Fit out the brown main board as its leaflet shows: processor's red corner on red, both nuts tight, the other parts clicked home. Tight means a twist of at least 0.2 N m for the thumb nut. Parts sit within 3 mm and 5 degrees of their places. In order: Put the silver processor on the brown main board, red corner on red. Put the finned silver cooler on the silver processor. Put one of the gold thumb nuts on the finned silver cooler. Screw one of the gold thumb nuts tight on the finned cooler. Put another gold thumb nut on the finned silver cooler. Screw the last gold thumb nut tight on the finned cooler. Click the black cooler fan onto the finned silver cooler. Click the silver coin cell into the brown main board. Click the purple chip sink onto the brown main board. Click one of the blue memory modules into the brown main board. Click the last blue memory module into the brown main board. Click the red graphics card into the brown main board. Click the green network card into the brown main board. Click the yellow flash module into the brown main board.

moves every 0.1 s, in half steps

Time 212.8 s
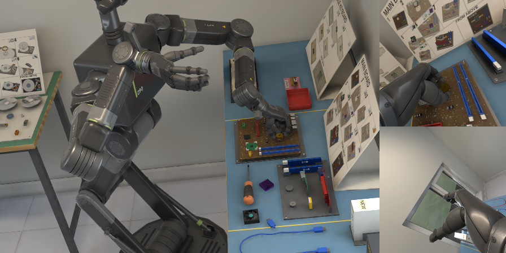C536 R480695586600499506506505400096t515488623i521606624m504606625r487607622l472604602e392743563 L532846693500600498403500476017t516476624i515431625m507457570r490460564l478461558e507778765

L498500501501390502500r500500502
L497498499501402502500t499497500i500502500m499500503r500500502
L496500502502430504500t500495500i500504500
L496500502503460501500t500495500
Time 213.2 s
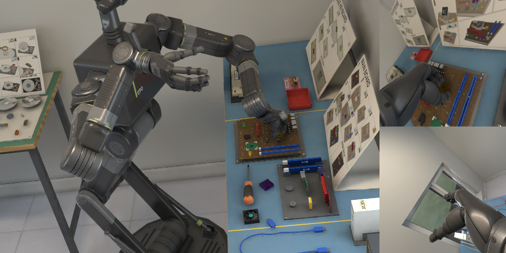C536 R480695586600499506506505400096t515488623i521606624m504606625r487607622l472604602e391743562 L532846693500600498439499421014t515473624i515433625m506457573r490460566l479461560e506786750

L499498503503490501500t500496500i500504500
L499498503500514500500t499500500i499500500e507488508
L499498503500546500500t500495499i500505499m500499500r500500499
L499498503499574498500t501489497i502510497m500500497r500500497l501499498
